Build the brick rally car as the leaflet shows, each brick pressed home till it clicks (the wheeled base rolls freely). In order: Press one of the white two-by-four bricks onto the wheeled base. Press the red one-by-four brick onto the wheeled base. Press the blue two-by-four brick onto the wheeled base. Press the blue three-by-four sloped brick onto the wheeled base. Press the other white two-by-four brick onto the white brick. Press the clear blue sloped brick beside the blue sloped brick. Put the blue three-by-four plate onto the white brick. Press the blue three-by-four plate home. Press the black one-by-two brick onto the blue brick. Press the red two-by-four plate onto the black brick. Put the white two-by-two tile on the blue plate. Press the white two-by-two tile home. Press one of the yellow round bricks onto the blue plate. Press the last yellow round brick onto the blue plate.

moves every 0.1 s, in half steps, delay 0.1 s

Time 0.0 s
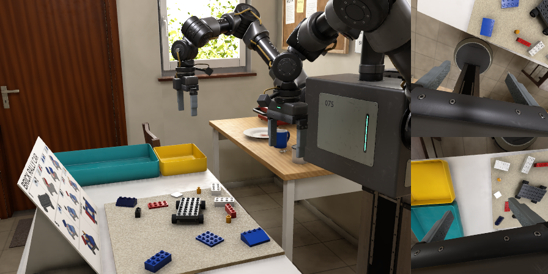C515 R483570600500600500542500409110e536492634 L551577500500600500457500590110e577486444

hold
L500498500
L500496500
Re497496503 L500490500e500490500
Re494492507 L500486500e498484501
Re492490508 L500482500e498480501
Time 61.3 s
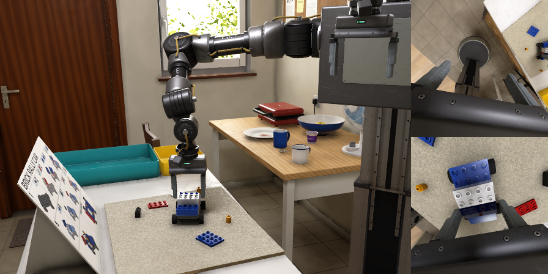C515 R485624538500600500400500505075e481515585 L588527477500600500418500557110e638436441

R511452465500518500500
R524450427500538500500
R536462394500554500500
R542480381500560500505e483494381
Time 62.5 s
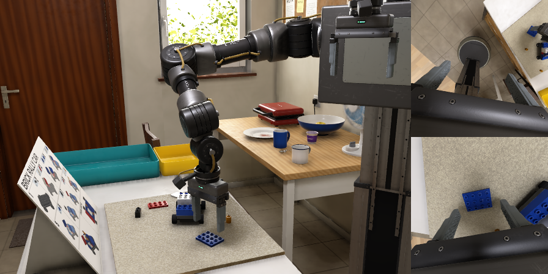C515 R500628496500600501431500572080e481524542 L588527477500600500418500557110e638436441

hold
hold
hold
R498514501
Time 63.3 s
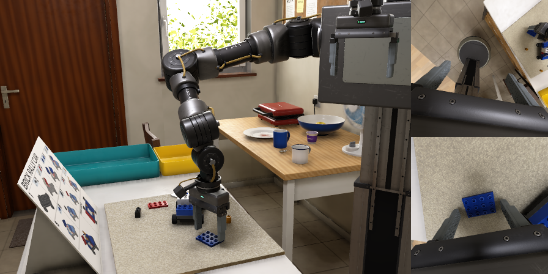C515 R500634496500600500432500573080e483528541 L588527477500600500418500557110e638436441

R500512500500500500460
R500504500500500500460
R502502499500500500460
R500500500500500500460
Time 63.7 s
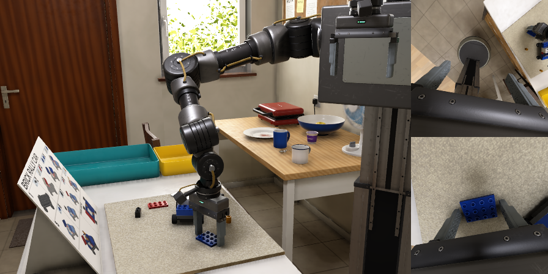C515 R500637496500600500432500573069e483530541 L588527477500600500418500557110e638436441

R500500500500500500490
R500500500500500500490
R500496500500500500490
R500478500
R500454504500498500500
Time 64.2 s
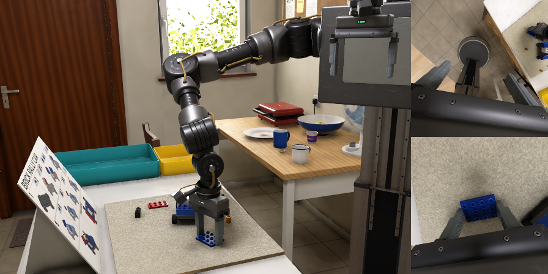C515 R500637496500600500432500573063e483530541 L588527477500600500418500557110e638436441

R493422520500488500500e481444534
R483400542500474500500e477430559
R468404574500456500500e476426594
R458424602500440500500e484442619
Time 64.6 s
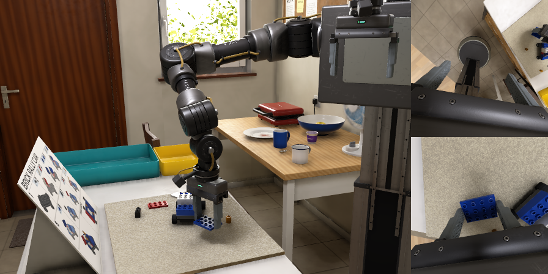C515 R498624499500600500426500567063e480521547 L588527477500600500418500557110e638436441

R451452622502428499500e494458632
R449478623502426499500e505474632
R456504607502436499500
R466518581500452500500
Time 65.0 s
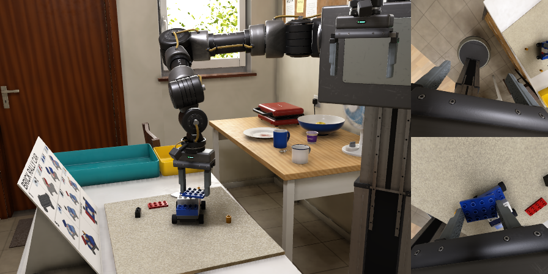C515 R489613521500600500404500528063e478512572 L588527477500600500418500557110e638436441

R482522544500472500500
R492516518
R498508501
hold
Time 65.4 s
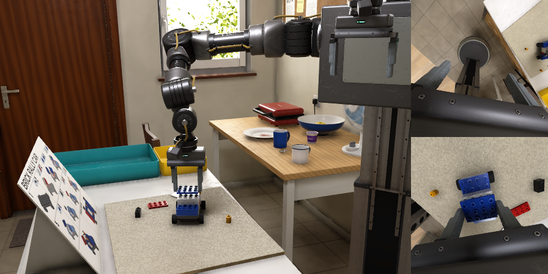C515 R484616532500600500400500505063e480512582 L588527477500600500418500557110e638436441

hold
hold
R502504499500498500500
R501510497
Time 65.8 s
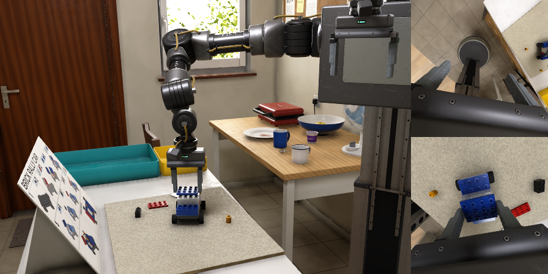C515 R484617532500600500400500506063e480512582 L588527477500600500418500557110e638436441

R501512497
R502510499
hold
R504502500
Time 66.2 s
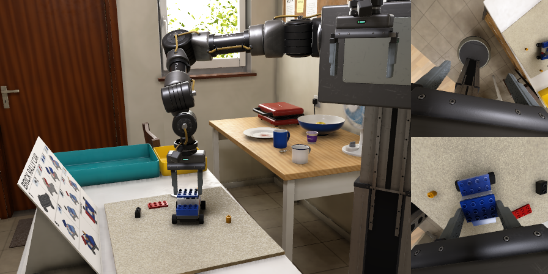C515 R484619532500600500400500505063e480513581 L588527477500600500418500557110e638436441

hold
R504502498
R502506499
R500508500
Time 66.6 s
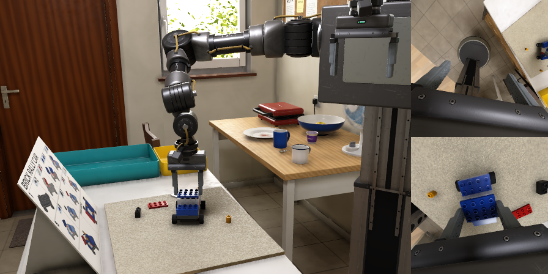C515 R485619532500600500400500505063e480513581 L588527477500600500418500557110e638436441

hold
hold
hold
hold
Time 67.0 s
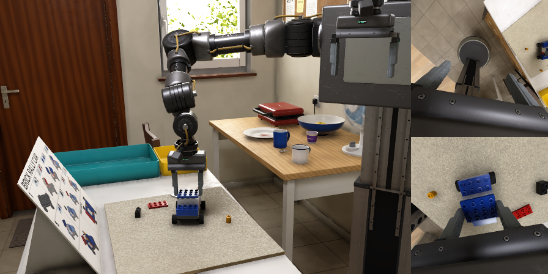C515 R485619531500600500400500505063e480514581 L588527477500600500418500557110e638436441

R501504502
R501502502500500500512
R500500500
hold
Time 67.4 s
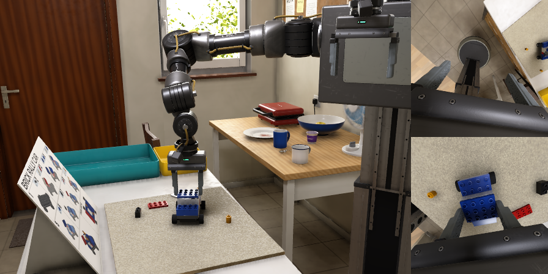C515 R485619532500600500400500505063e480514581 L588527477500600500418500557110e638436441

hold
hold
hold
R500496500
R500484500
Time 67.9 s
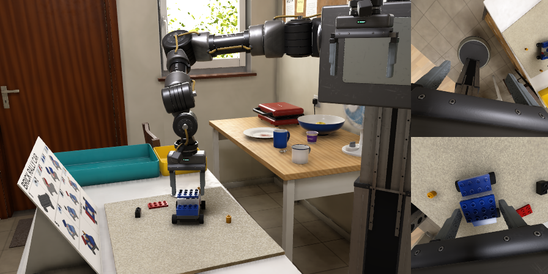C515 R485619532500600500400500505075e480514581 L588527477500600500418500557110e638436441

R500470500
R500474500
R501490502
hold
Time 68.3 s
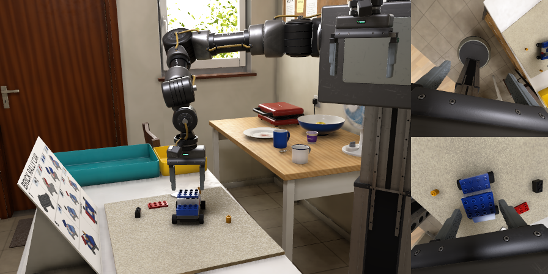C515 R485615532500600500400500505075e480512583 L588527477500600500418500557110e638436441

R500502500500500500463
R499500498
hold
hold
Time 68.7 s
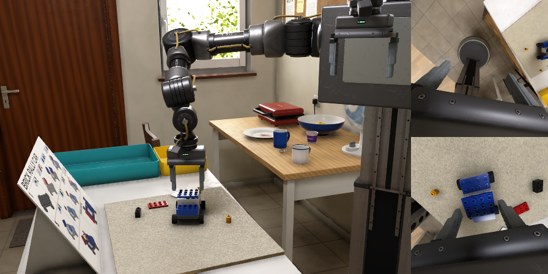C515 R484615532500600500400500505065e480512583 L588527477500600500418500557110e638436441

hold
hold
hold
R500506500
R500514500
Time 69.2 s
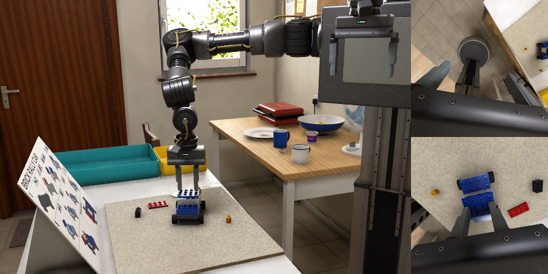C515 R484615532500600500400500505038e480512583 L588527477500600500418500557110e638436441

R503520501
R501522502
R501526502
R502530504
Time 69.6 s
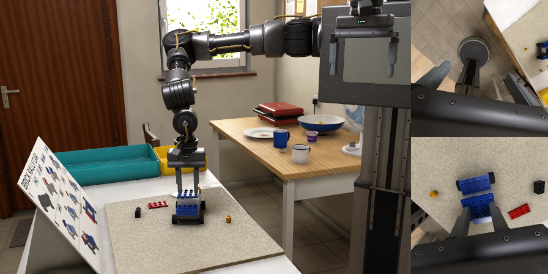C515 R484617531500600499400500505038e480513582 L588527477500600500418500557110e638436441

R502532504
hold
hold
hold
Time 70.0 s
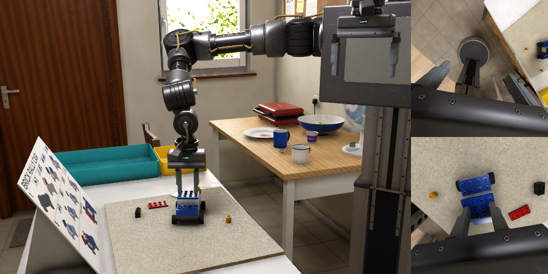C515 R484617531499600499400499505038e480513581 L589527477500600500418500557110e637436441

hold
R501506508
R497486508503506497500
R474466506501528497500
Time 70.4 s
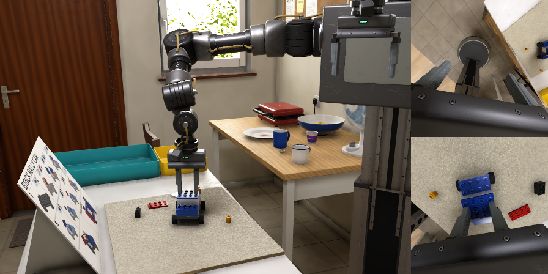C515 R484617531499600499400499505038e480513582 L589527477500600500418500557110e638436441

R450452505500554500510e502476516
R435464510501574502500e502482510
R428486508500582500500e497492499
R420510511500584500500
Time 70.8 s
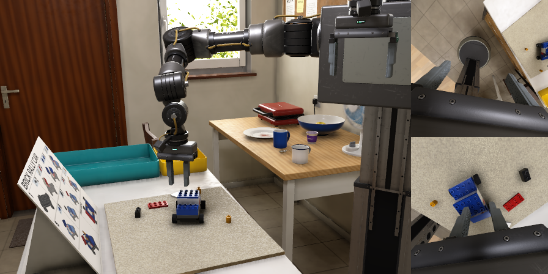C515 R476611532500600500406500535043e480510585 L588527477500600500418500557110e638436441

R418524510500584500500
R420534510500584500500
R421542509500584500500
R424554510501580502500
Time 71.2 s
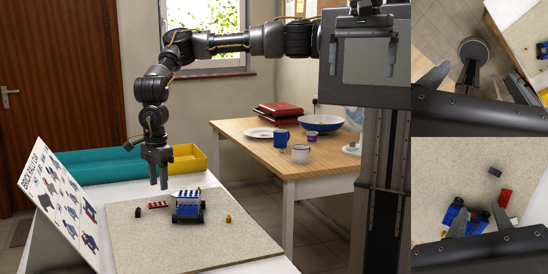C515 R460614535501600500441501581048e480512582 L588527477500600500418500557110e638436441

R430564509501576502500
R445562508501560502500
R463550505501538502500
R481530501501518502500
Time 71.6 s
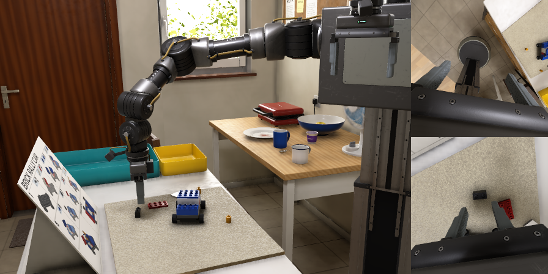C515 R447626536501600500489500599048e479520573 L588527477500600500418500557110e638436441

hold
hold
hold
hold
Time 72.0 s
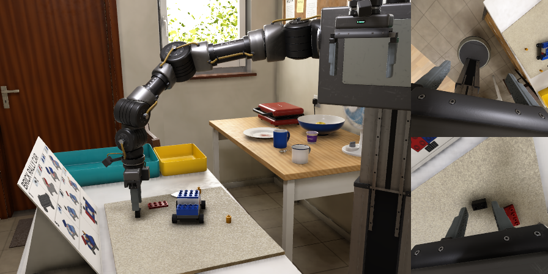C515 R444630536500600500497500600048e479522571 L588527477500600500418500557110e638436441

hold
R500514500
R503526501500498500500
R503532501
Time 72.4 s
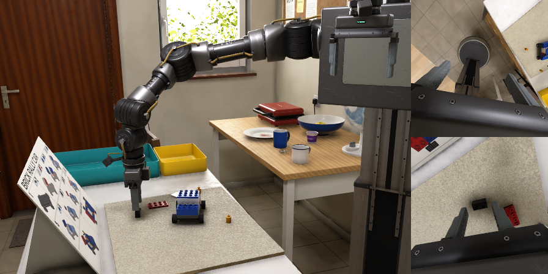C515 R444630536500600500496500600048e479523570 L588527477500600500418500557110e638436441

R502526499
R502518499
R500510500500500500460
R500504500498500501460
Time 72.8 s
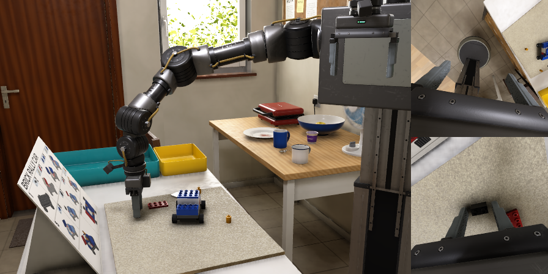C515 R445636536500600500496500600048e480526568 L588527477500600500418500557110e638436441

R500500500498500501460
R500500500500500500468
R502496499
R506484498500496500500
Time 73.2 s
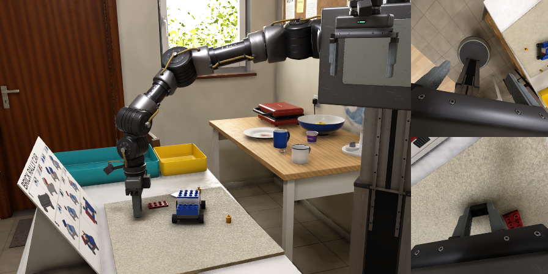C515 R444636536500600500496500600030e480526568 L588527477500600500418500557110e638436441

R511464495500488500500
R530442488500468500500e495454524
R551424481500448500500
R567418472500430500500
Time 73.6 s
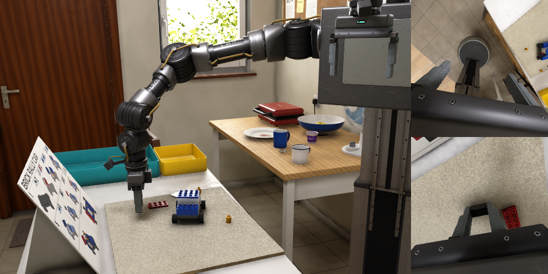C515 R447630535500600500486500599030e479522571 L588527477500600500418500557110e638436441

R570426471500424500500
R571436468502422499500
R571444468501422497500
R572454466501422497500
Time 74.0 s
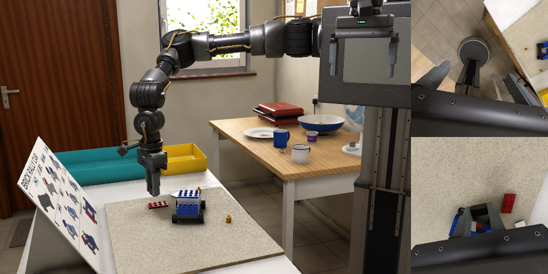C515 R460615530499600500441500581030e479512578 L588527477500600500418500557110e638436441

R571466468499422498500
R571482468500422500500e495486478
R570500471500426500500e494490470
R558520474500438500500e495504463
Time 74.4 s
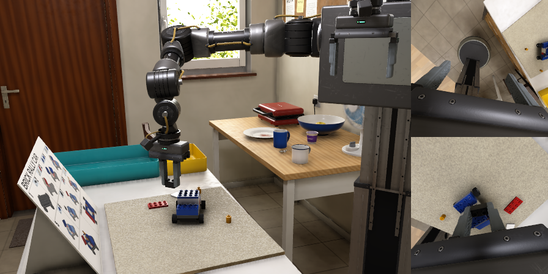C515 R474608524500600500408500538030e479509577 L588527477500600500418500557110e638436441

R544534482499454498500
R526532489499474498500
R509522496500490500500
hold
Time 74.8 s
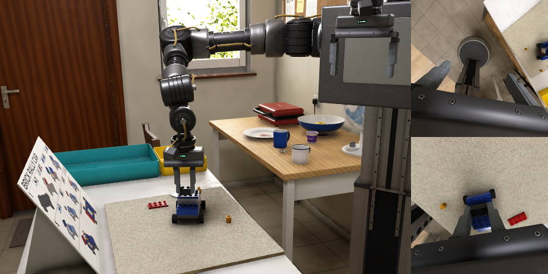C515 R484613520500600500400500505030e478510571 L588527477500600500418500557110e638436441

hold
hold
hold
R500500500
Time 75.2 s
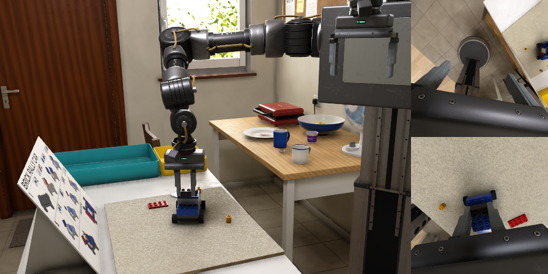C515 R484614520500600500400500505030e478511570 L588527477500600500418500557110e638436441

R501510502
R501528502
R501538502
R501534502
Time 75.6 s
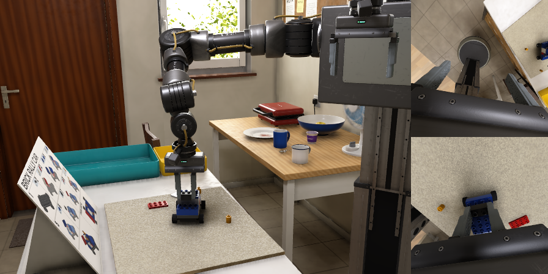C515 R484618520500600500400500505030e478512570 L588527477500600500418500557110e638436441

R500524500
R500516500
R502508499
R504504500
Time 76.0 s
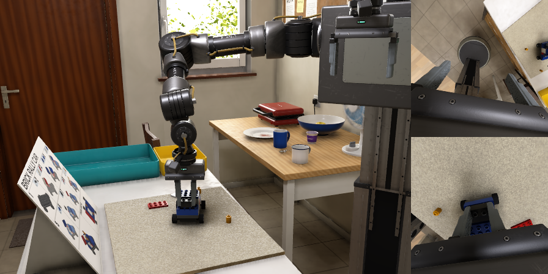C515 R484622520500600500400500505030e478515568 L588527477500600500418500557110e638436441

hold
R504502500
R503504501
R500510500
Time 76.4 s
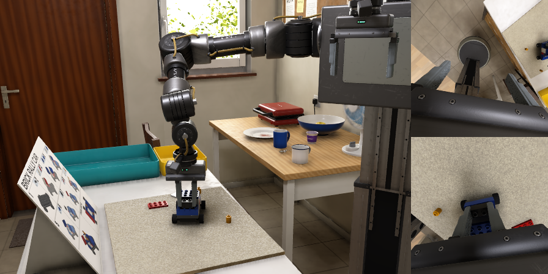C515 R484623520499600500400499505030e478515568 L588527477500600500418500557110e638436441

R500512500
hold
hold
hold
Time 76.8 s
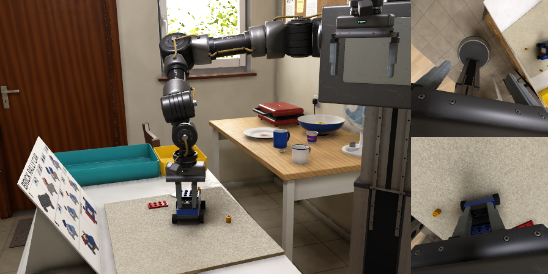C515 R484624520500600500400500505030e478516568 L588527477500600500418500557110e638436441

hold
hold
hold
R499504503
R501502502500500500513
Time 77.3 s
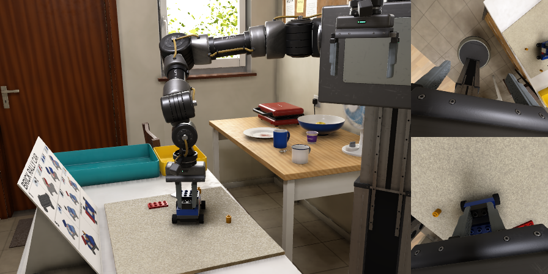C515 R484624520500600500400500505030e478516568 L588527477500600500418500557110e638436441

R500500500
hold
hold
R500496500
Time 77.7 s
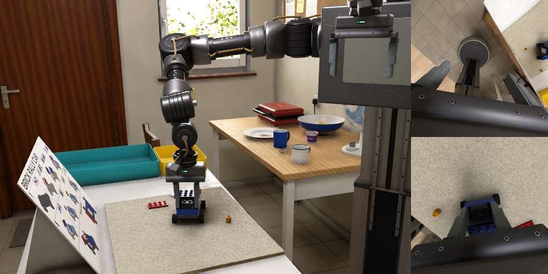C515 R484624520500600500400500505043e478516568 L588527477500600500418500557110e638436441

R500480500
R496460506
R477444529500492500500
R457440559500484500500
